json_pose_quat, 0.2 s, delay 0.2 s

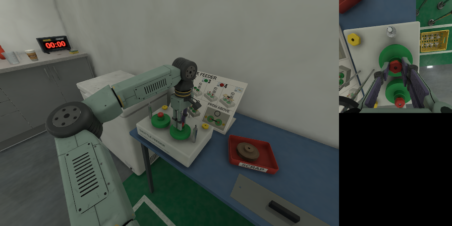R 671 -225 110, 0 0 -100, -45 89 0, 29. Base. Camera 239 -28 514, 76 -25 -59, -31 -95 0
{"arm": {"position": [0.671, -0.225, 0.110], "rotation": [0.001, -0.230, 0.973, -0.001], "gripper": 0.029}, "base": [0.000, 0.000, 0.000]}

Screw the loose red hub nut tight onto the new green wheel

{"arm": {"position": [0.670, -0.223, 0.108], "rotation": [0.002, 0.223, 0.975, 0.002], "gripper": 0.017}}
